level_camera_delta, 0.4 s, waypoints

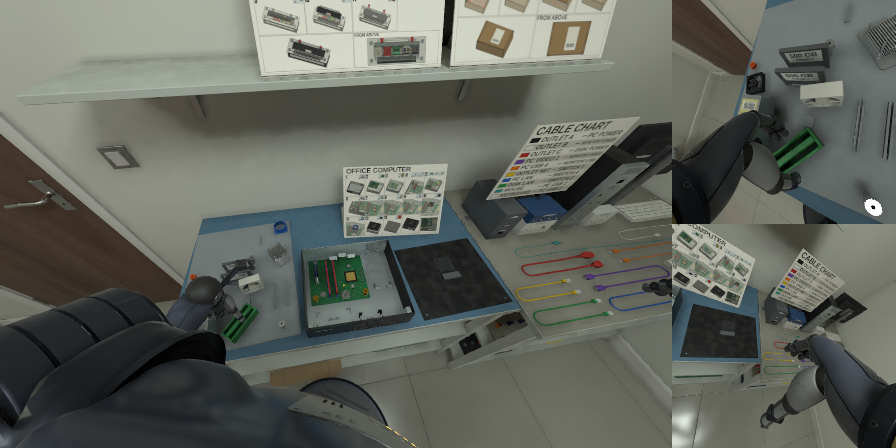R 513 354 106, 0 100 0, 37 0 93, 96, tips 15 -12 123, 21 106 124, 4 106 125, -13 107 122, -28 104 102. L -310 702 238, 30 93 -19, 78 -36 -52, 58, tips 15 -10 124, 24 -83 125, 6 -84 125, -10 -40 66, -21 -39 59. Base. Camera 789, 0 76 65, 100 0 0

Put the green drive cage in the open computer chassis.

R500500500 L497506493500492499501t500500500i500500500r500500500l500500500
